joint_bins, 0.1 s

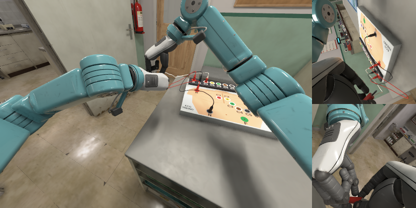R joints 102 8 -49 65 92 -95 -33, 565 0 190, -1 0 -100, 0 100 0, 0, tips 15 36 124, 16 58 125, 7 44 63. L joints 90 28 -64 125 40 -69 -19, 549 -1 176, 87 0 -50, 0 100 0, 8, tips 16 -31 124, 15 -63 126, 7 -45 64. Torso joints 192. Base. Head 0 43. Camera 202 0 389, 73 0 -68, 0 -100 0

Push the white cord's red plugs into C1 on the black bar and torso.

128 128 128 128 128 128 128 0 128 128 128 128 128 128 128 128 128 128 128 128 130 128 126 129 22 128 128 128 128 128 128 128 128 126 128 128 128 128 128 128
